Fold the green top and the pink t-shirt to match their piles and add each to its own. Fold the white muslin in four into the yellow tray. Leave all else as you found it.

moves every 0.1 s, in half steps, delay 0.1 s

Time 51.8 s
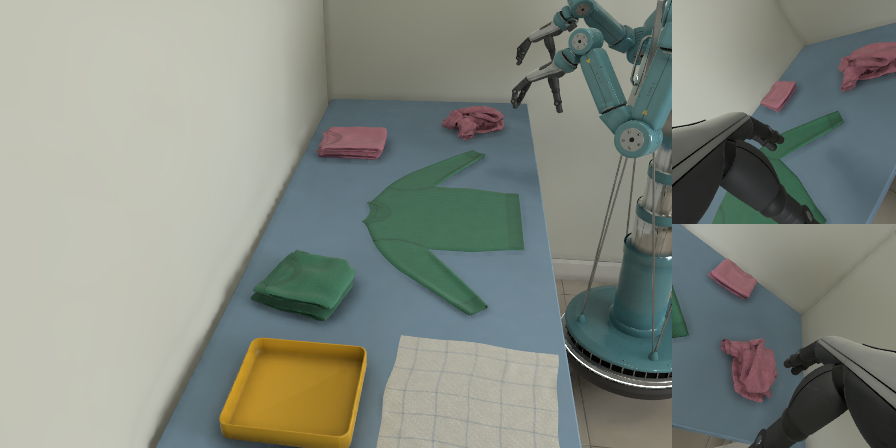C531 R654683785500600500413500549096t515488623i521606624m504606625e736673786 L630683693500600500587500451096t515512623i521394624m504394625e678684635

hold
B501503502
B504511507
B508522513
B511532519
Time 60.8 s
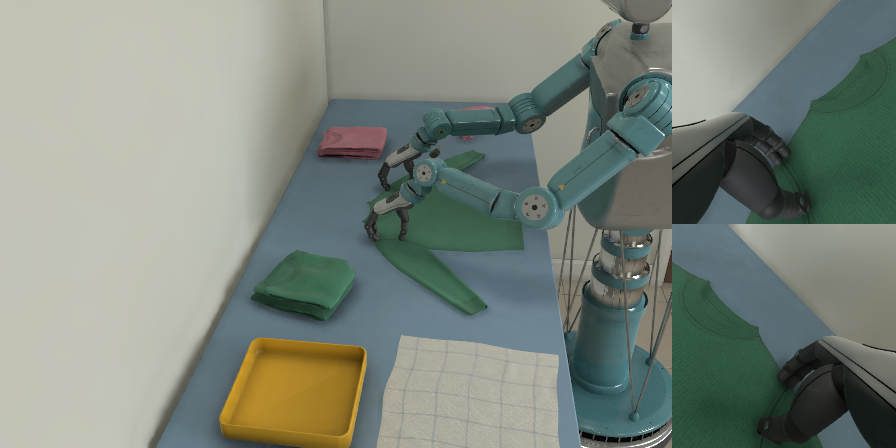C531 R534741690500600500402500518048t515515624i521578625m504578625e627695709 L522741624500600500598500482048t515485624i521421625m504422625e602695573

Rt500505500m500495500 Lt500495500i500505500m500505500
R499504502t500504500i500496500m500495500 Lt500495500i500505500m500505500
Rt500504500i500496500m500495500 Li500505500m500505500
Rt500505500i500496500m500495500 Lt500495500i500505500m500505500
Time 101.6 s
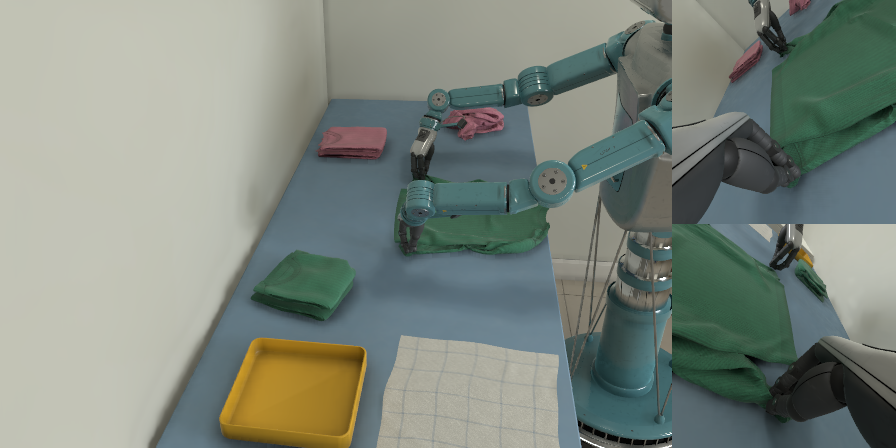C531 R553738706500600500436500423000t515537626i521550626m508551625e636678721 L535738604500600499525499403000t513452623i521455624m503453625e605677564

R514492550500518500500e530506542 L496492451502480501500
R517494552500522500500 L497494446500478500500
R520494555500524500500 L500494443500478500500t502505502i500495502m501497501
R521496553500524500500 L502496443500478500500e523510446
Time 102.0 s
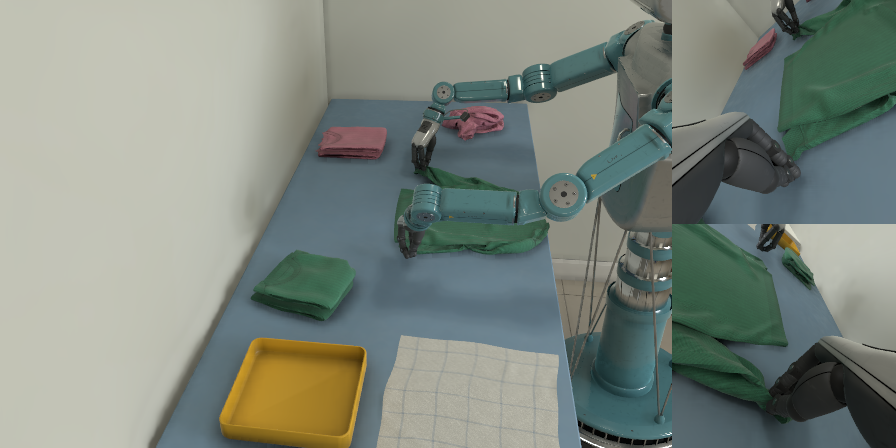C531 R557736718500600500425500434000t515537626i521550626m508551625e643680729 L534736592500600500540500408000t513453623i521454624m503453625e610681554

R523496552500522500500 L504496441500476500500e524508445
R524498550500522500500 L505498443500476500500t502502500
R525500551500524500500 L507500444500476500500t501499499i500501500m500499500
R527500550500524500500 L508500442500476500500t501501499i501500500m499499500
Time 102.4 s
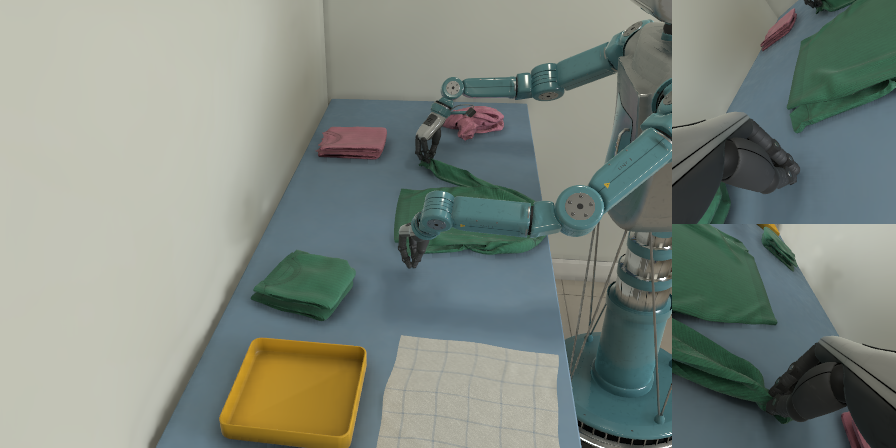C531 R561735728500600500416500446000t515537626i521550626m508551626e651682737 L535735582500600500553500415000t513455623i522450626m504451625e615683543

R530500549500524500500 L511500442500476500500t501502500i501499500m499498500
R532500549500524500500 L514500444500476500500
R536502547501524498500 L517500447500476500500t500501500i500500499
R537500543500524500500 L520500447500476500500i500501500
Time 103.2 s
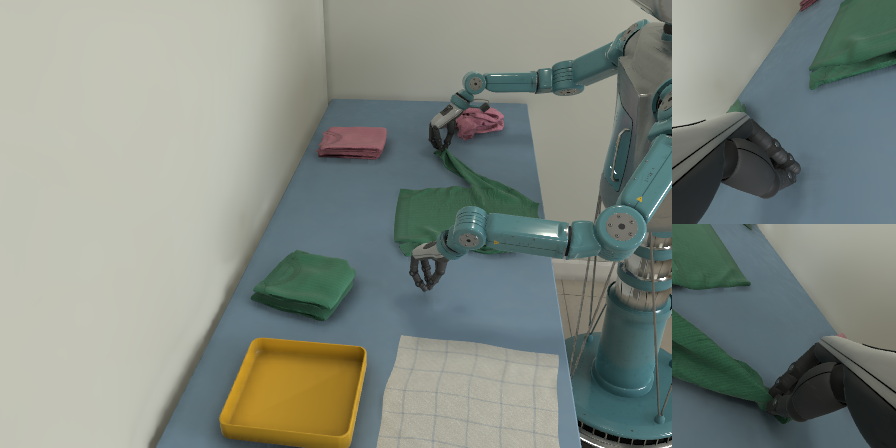C531 R576735747499600500402499478000t515537626i521550625m508551626e670683748 L542735559500600500579500439000t513456623i523451625m503449625e629685526

R525500520498514499500 L515500471500486500500
R517500517500510500500 L512500479500490500500i500499500
R511500509 L508502486500494500500
R505500504501502498500
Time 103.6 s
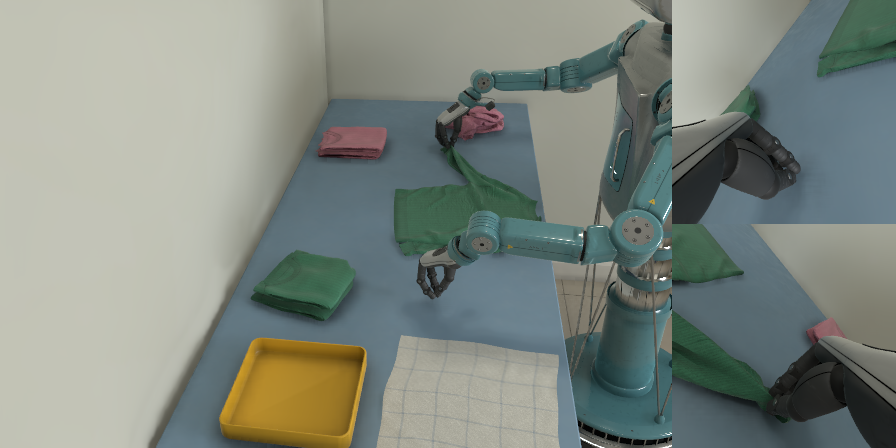C531 R579735750500600500401500486000t515537626i521550625m508551626e675682750 L545735554500600500583500445000t513456622i523449626m503449625e633684522

hold
hold
hold
L500496510500498500500t500503501i500498501m499498501
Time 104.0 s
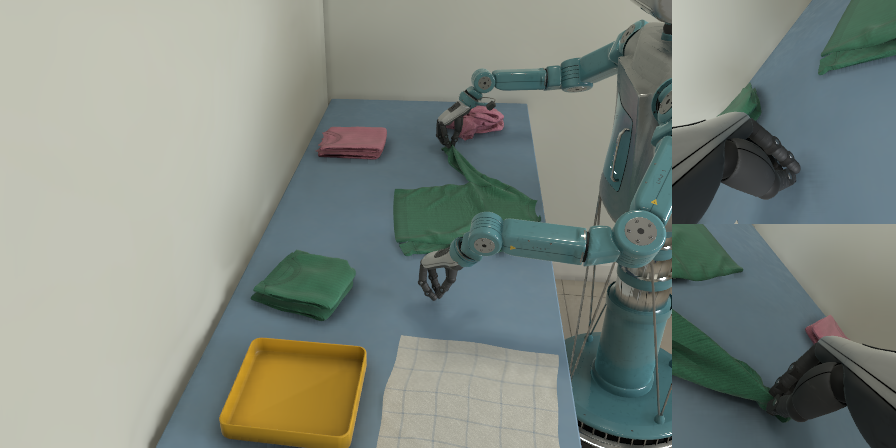C531 R580735751500600500401500486000t515536626i521550625m508551626e674682750 L545735554500600500584500445000t513455622i523449626m503449625e633684522

L498490519500496500500t500514502i501488502m500489502
L497486529500494500500t500526501i501477501m499479501
L498486534500494500500t500527501i501476500m500479500
L499486540500492500500t501518500i500482498m501486499
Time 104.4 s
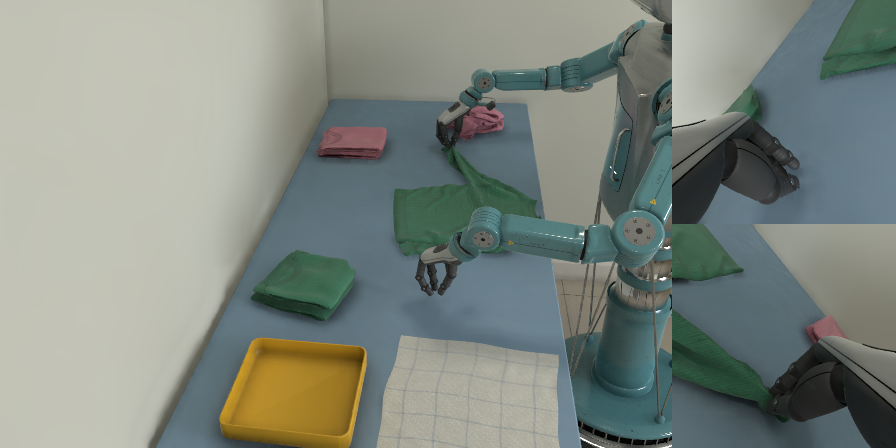C531 R580735750500600500401500486000t515536626i521550625m508551626e674682750 L544733558500600500585500448023t513472624i524435628m502434627e632685524

L496484546500490500500i498491498m501491499
L494484552500488500500
L496484556500488500500
L496488556500488500500t501500500m501499500
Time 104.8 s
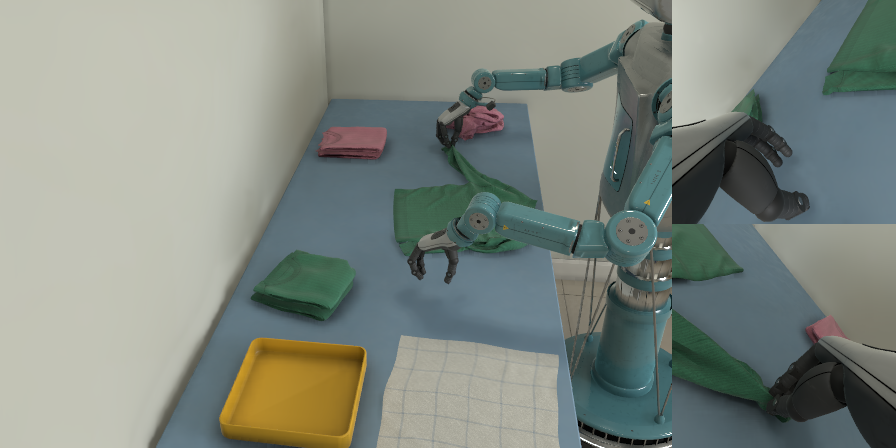C531 R580735750500600500401500486000t515536626i521550625m508551626e674682750 L544730568500600500589500455048t514485624i522422626m503422626e630687528

L495490557500488500500
L495492560500488500500t501499500i499501499
L496494559500488500500
L495496557500488500500
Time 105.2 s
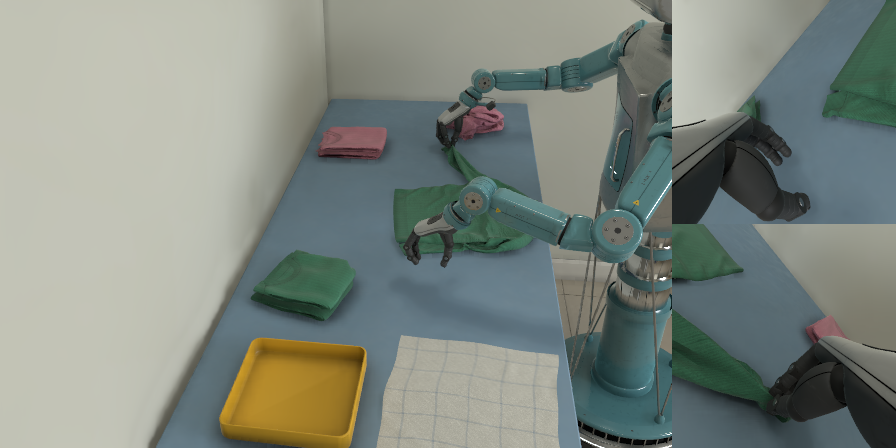C531 R580735750500600500401500486000t515537626i521550625m508551626e674682750 L543728582500600500593500464047t515485624i521422625m504422626e626690535

L495500557500488500500
L495502557500486500500
L496506559500484500500
L495510557500484500500
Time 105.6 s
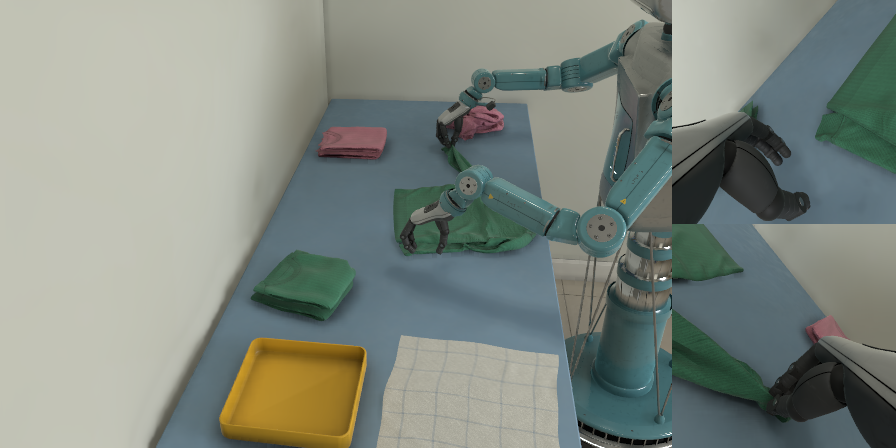C531 R580735750500600500401500486000t515537626i521550625m508551626e674682750 L542728592500600500596500472047t515484624i521423625m504422626e623693545

L496516556500484500500
L496518553500484500500
L497520549500486500500
L496518540499488502500
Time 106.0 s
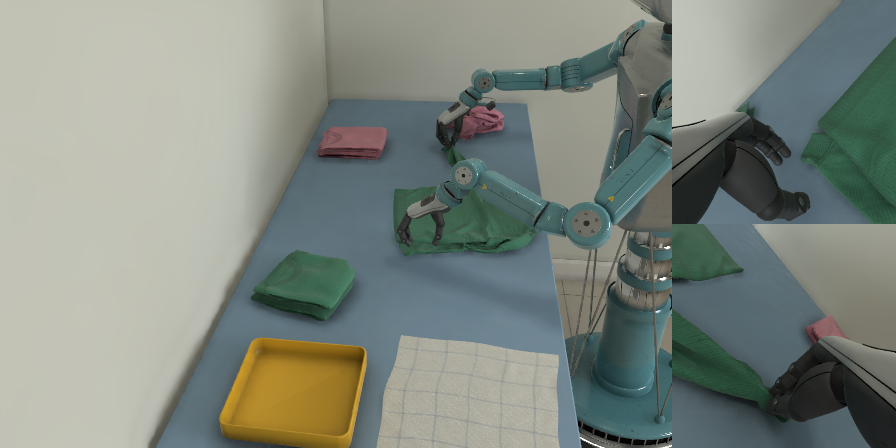C531 R580735750500600500401500486000t515537626i521550625m508551626e674682750 L541731604501600500599499483047t515484624i521423625m504422626e621695556

L497518536499490502500
L497516529500492500500
L498512524500494500500
hold
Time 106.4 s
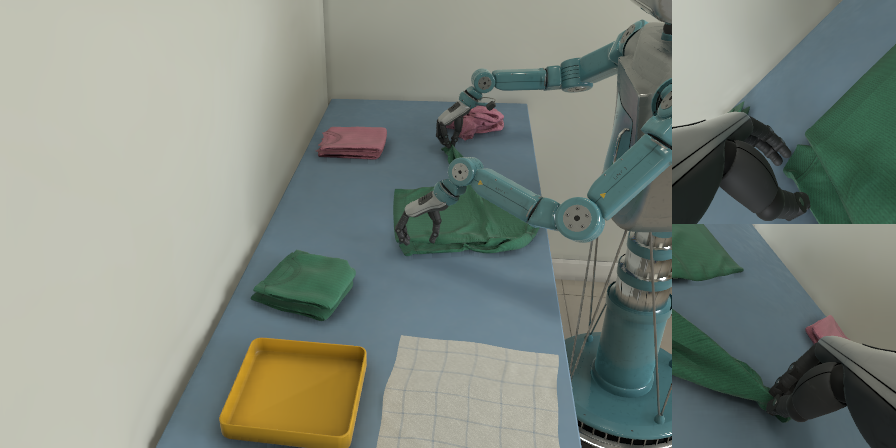C531 R580735750500600500401500486000t515537626i521550625m508551626e674682750 L540735611500600500600500491047t515484624i521423625m504422626e620696562

hold
hold
L500500500
L500502500
L500508500
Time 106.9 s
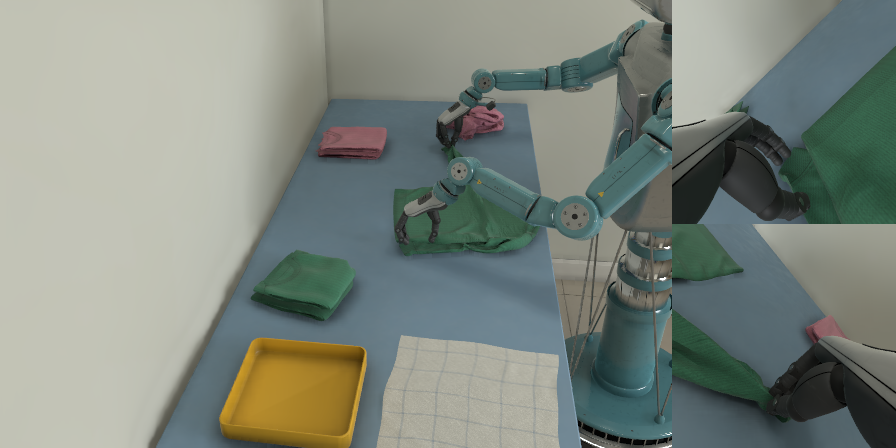C531 R580735750500600500401500486000t515537626i521550625m508551626e674682750 L540735612500600499600500491047t515484624i521423625m504422626e620696563

L503514500
L504518501
L504520501
L504518501
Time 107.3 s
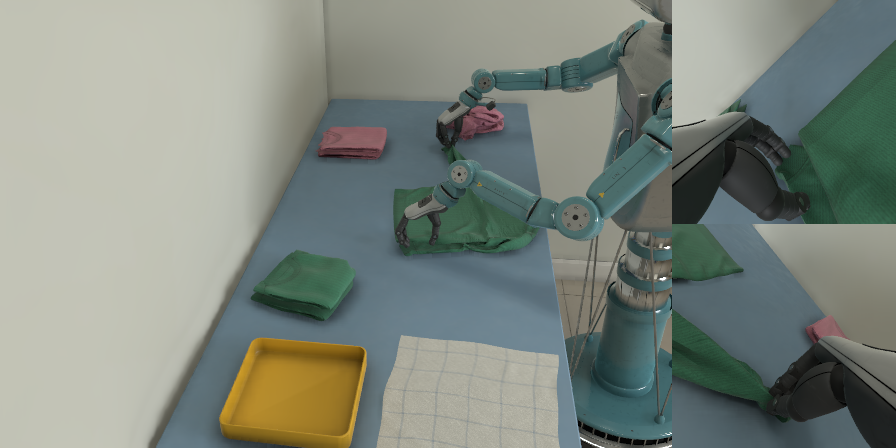C531 R580735750500600500401500486000t515537626i521550625m508551626e674682750 L541739612500600499600500491047t515484624i521423625m504422626e621697563

L503516500
L500510500
hold
hold
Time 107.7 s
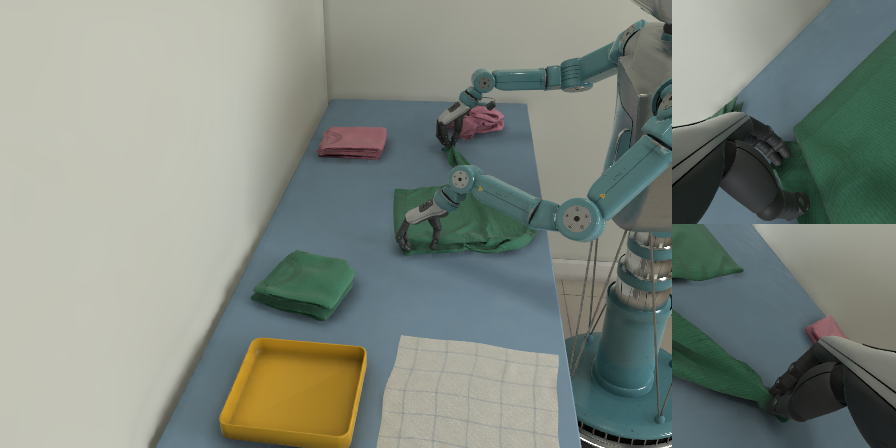C531 R580735750500600500401500486000t515537626i521550625m508551626e674682750 L541741612500600500600500491047t515484624i521423625m504422625e622697563

Lt500495501i500504501m500505500
hold
Li500504500m500505500
L503504500t500495500i500506500m500505500
Lt500494500i500506500m500505500
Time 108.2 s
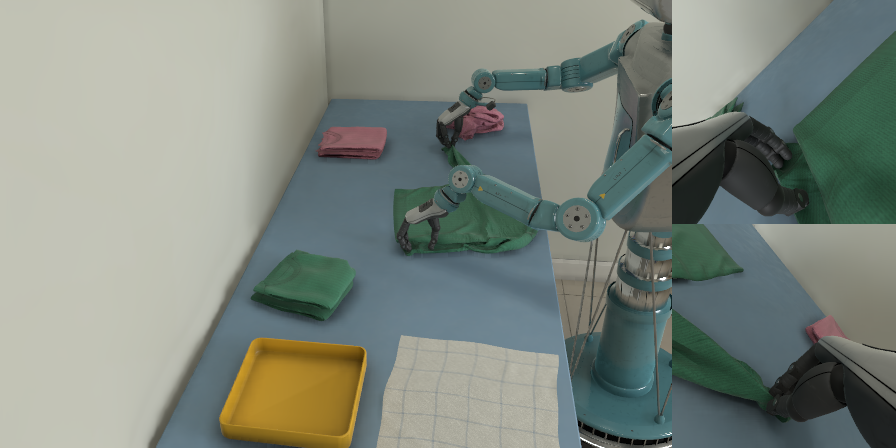C531 R580735750500600500401500486000t515537626i521550625m508551626e674682750 L541740612500600500600500491039t515480625i521426626m504427625e622698563

Lt500494499i500505500m500505500
Lt500494500i500506500m500505500
Lt500494500i500506500m500505500
Li500506500m500505500
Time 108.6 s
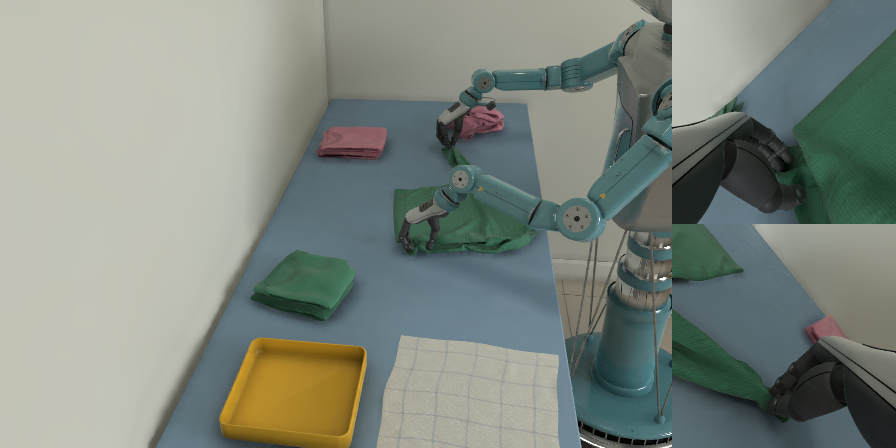C531 R580735750500600500401500486000t515537626i521550625m508551626e674682750 L541740612500600500600500491026t515474625i521433626m504433625e622698563

Lt500494500i500506500m500505500
Lt500494500i500506500m500505500
Lt500493500i500507500m500505500
Lt500493500i500507500m500505500
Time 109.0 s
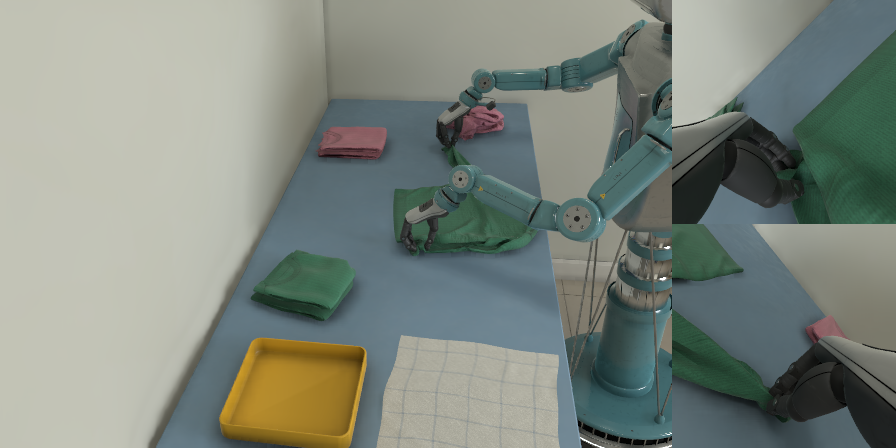C531 R580735750500600500401500486000t515537626i521550625m508551626e674682750 L541740612500600500600500491012t515468625i521441626m504440626e622698563

Lt500493499i500507499m500505499
Lt500492499i500508499m500506500
Lt500492499i500507499m500505500
Li500506499m500505500
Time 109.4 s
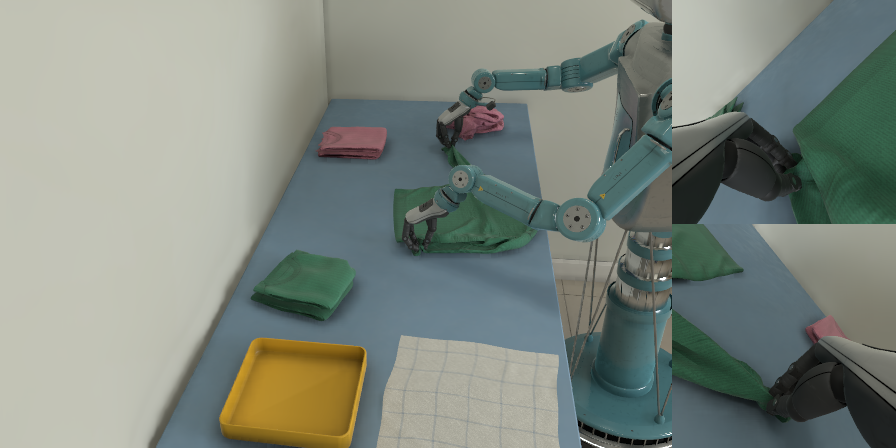C531 R580735750500600500401500486000t515537626i521550625m508551626e674682750 L541740612500600500600500491002t515463625i521447626m504445626e622698563

Lt500497499i500506498m500506499
Li500503499m500506499
Lt500495498i499504498m500502499
Lt502481494i498511496m501504497
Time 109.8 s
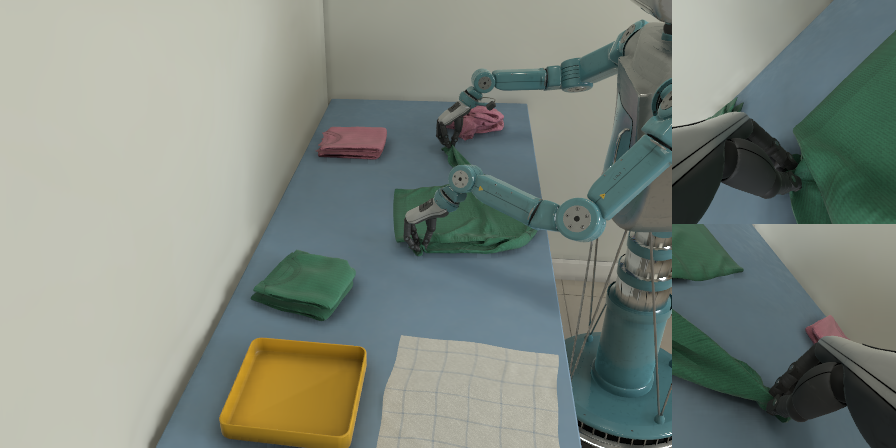C531 R580735751500600500401500486000t515537626i521550625m508551626e674682750 L541740612500600500600500491000t515464625i522448626m504449626e622697563

Lt503469487i497520491m501508495
Lt505461480i497526487m501512493
hold
hold
hold
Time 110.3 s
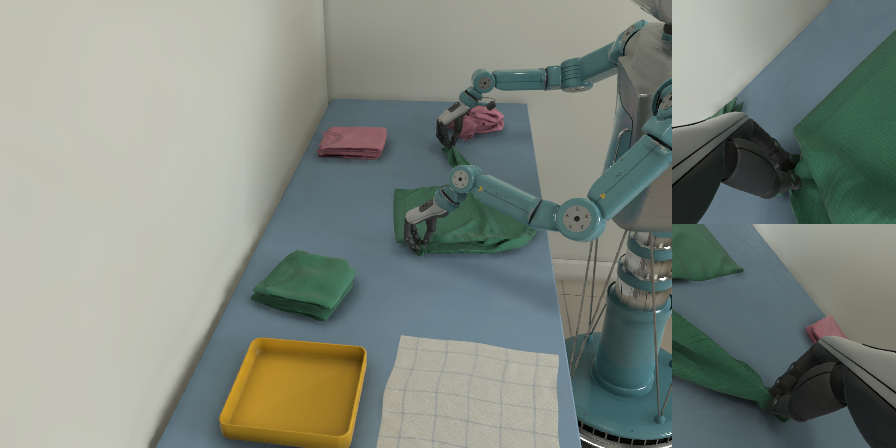C531 R580735750500600500401500486000t515537626i521550625m508551626e674682750 L541740612500600500600500491000t515462625i521449626m505449625e622698563

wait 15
R501500498500502500500 L499500492500498500500
R503502497500504500500 L500496484500494500500
R504500495500506500500 L499490476500492500500
R505500494500506500500 L500486472500490500500e499496479
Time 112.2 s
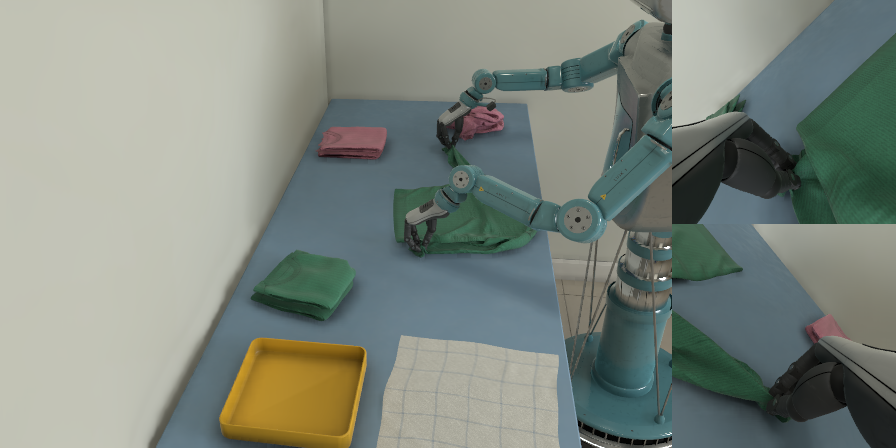C531 R580735750500600500401500489000t515537626i521550625m508551626e675683750 L541739608500600500600500495000t515462625i521449626m505449625e622698562

R508500493500506500500 L500486464500488500500
R508500493500506500500 L501488460500488500500
R508500493500506500500 L501492454500486500500
R508500493500506500500 L500494452500486500500
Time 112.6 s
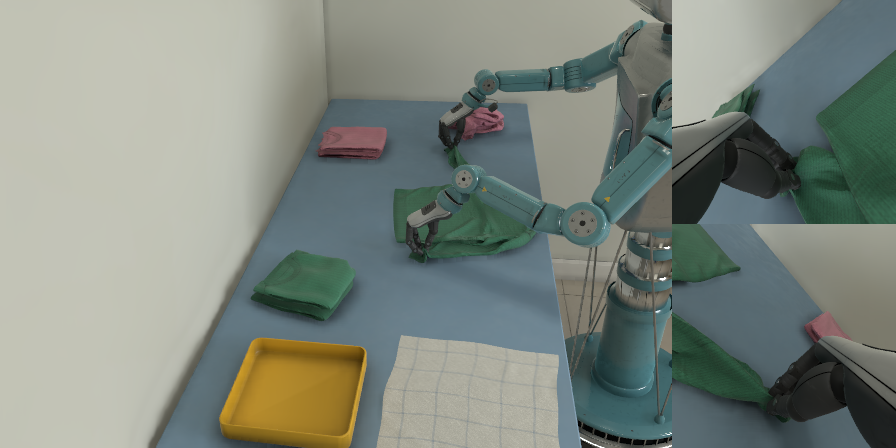C531 R582735749500600500400500493000t514537626i521550625m508551626e677683750 L541737601500600500600500503000t515462625i521449626m505449625e623697556

R508500493 L503496448500486500500
R508500493500504500500 L505496450500486500500
R508500493500506500500 L506498448500486500500t505462481
R508500493 L506498448498486499500
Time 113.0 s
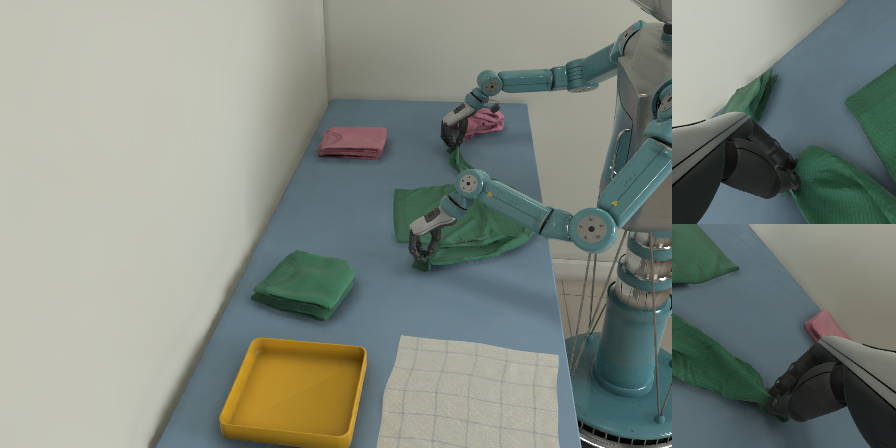C531 R584735747500600500400500497000t514537626i521550625m508551626e679683751 L542736589500600500599500515000t515462625i521449626m505449625e626698551

R508502493500504500500 L506498448498484499500
R508500493500506500500 L509498451500484500500
R507500495500506500500 L512500450500486500500
R509500495500506500500 L515500450500486500500
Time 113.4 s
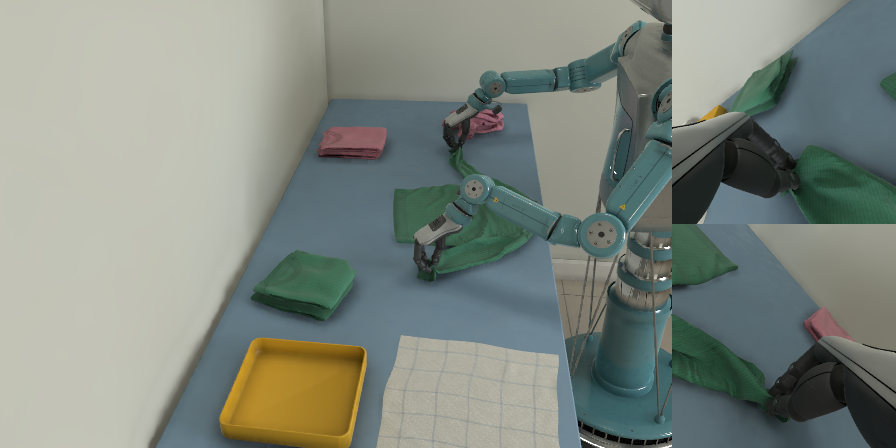C531 R585735746500600500400500500000t514537626i521550625m508551626e681683751 L544736578500600500597500525000t515461625i521449626m505449625e629698546

R509502495500506500500 L519500451500486500500
R509500495500506500500 L522500454500488500500
R511500496500506500500 L525500456498490499500
R511502496 L527500457498490499500
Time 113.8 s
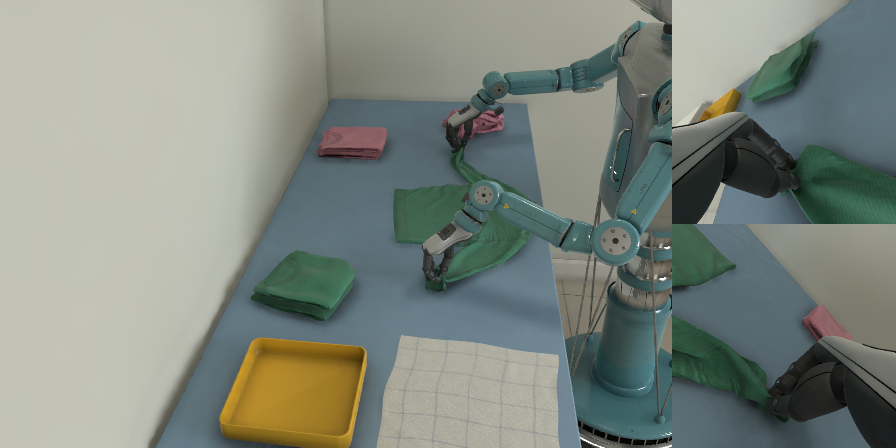C531 R588735745500600500400500505000t514537626i521550625m508551626e683684751 L549736569500600500594500533000t515461625i521449626m505449625e634699540

R508502496500504500500 L527500460500490500500e525496466
R508502496500504500500 L528500466500490500500
R508502496500504500500 L525502472500492500500
R507502498500504500500 L523500475500494500500
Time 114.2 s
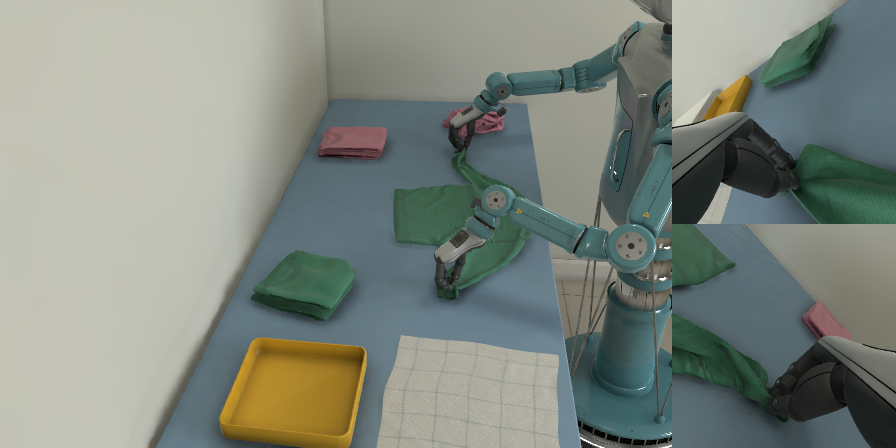C531 R589736744500600500400500507000t514537626i521550625m508551626e685684751 L554736562500600500592500539000t514461625i521449626m505449625e639698534

R507502498 L518500478500494500500
R504502498500502500500 L514500483
L509500492
R500500500 L503500497500498500500
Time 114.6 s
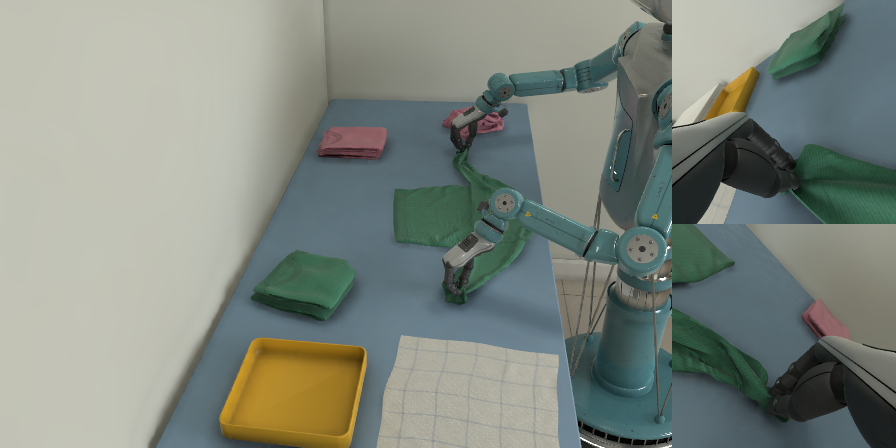C531 R590736744500600500400500509000t514537626i521550625m508551626e686684751 L557736559500600500591500542000t514461625i521449626m505449625e642698531

hold
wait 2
L502500501
R506502502500502500500e503492505 L508502499500498500500
R512502504500504500500 L518504497500494500500
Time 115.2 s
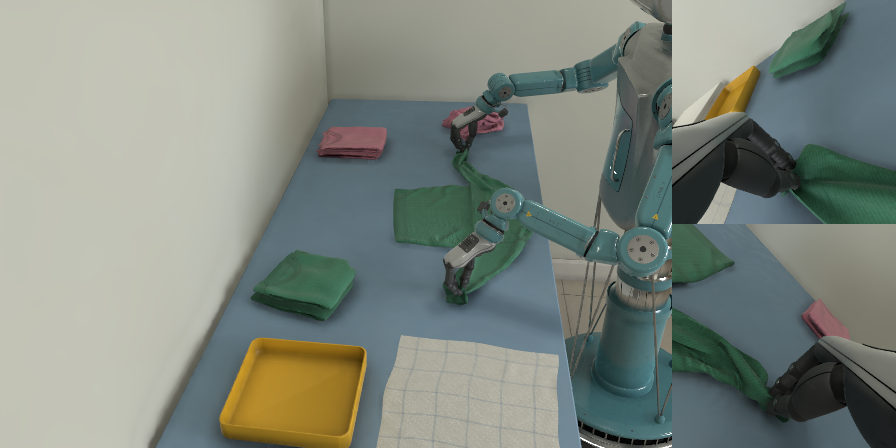C531 R590736744500600500400500509000t514537626i521550625m508551626e686683752 L557736559500600500591500542000t514461625i521449626m505449625e642698531

R517504508500506500500 L529504495500490500500
R519504508500506500500 L538504495500488500500
R524506509500506500500 L542504493500486500500
R524504509500508500500 L545504492500484500500
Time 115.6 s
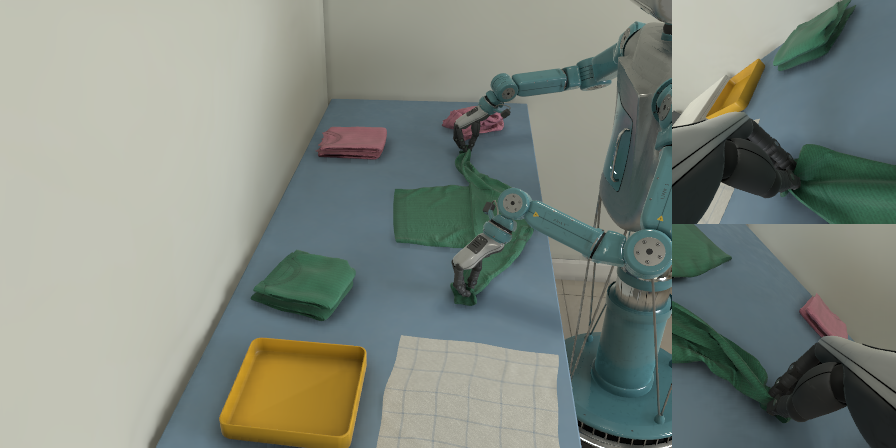C531 R594737745500600500401500512000t514537626i521550625m508551626e690682753 L564737558500600500587500549000t514461625i521449626m505449625e648700530

R525504507498508499500 L546504494498484499500
R525502504500508500500 L547502496498484499500
R525502504500508500500 L547500496500486500500
R524500502500508500500 L548500498500486500500
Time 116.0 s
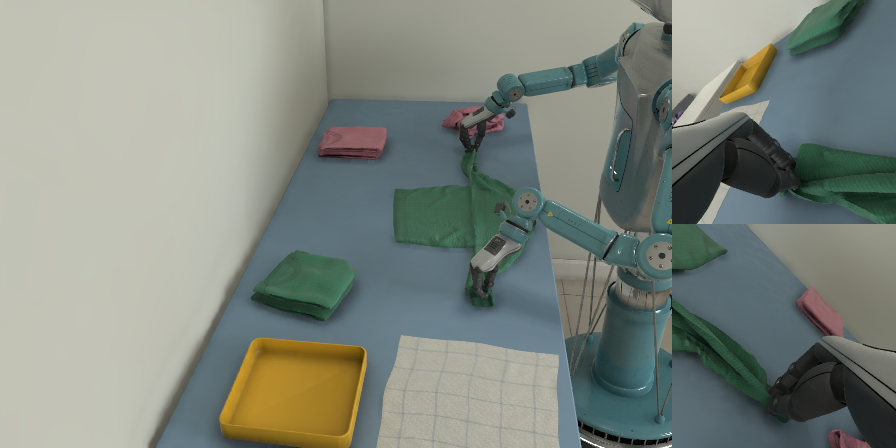C531 R599738747500600500402500519000t514537626i521550625m508551626e695680754 L575737557500600500580500559000t514461625i522449626m505449625e654701529

R524500502500506500500 L548502498500486500500e528502491
R524500499500506500500 L547502499500486500500
R521500499500506500500 L543500501498488499500
R518500499501506498500 L539500503500490497500
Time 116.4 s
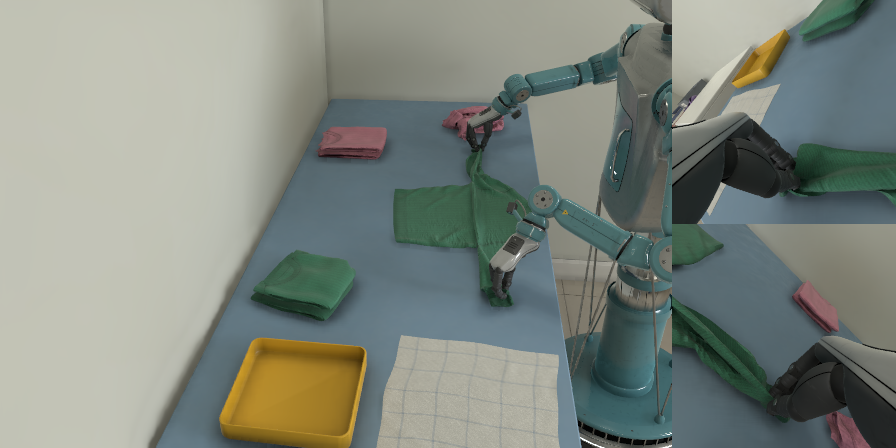C531 R604738747499600500403499523000t514537626i521550625m508551626e699678755 L583737556499600500575501566000t514461625i522449626m505449625e660702528

R516500500501504498500 L532500502501492498500
R513500500500504500500 L526500500500492500500
L513500500
hold
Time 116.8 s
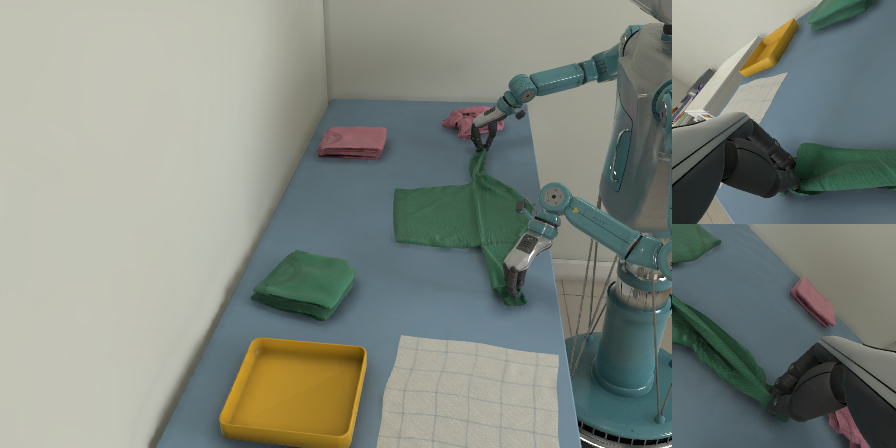C531 R607738747500600500403500526000t514537626i521550625m508551626e701677756 L590737557500600500571500571000t514461625i522449626m505449625e663703528

L500500500
hold
hold
hold
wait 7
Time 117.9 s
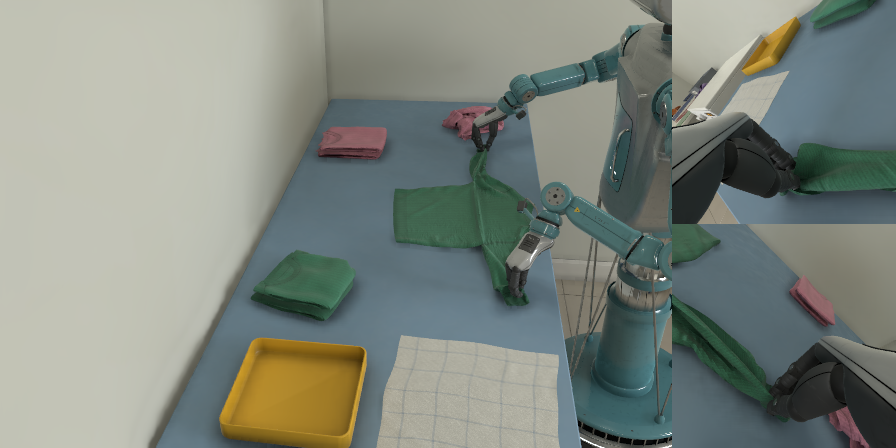C531 R607738747500600500403500526000t514537626i521550625m508551626e701677756 L590737557500600500571500571000t514461625i522449626m505449625e663703528

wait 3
R500498500 L497492503500502500500
R498494499 L494482508500504500500
R498492499500498500500 L490474510500506500500
R497492500 L488470511500508500500
R496490499500498500500 L486466512500510500500
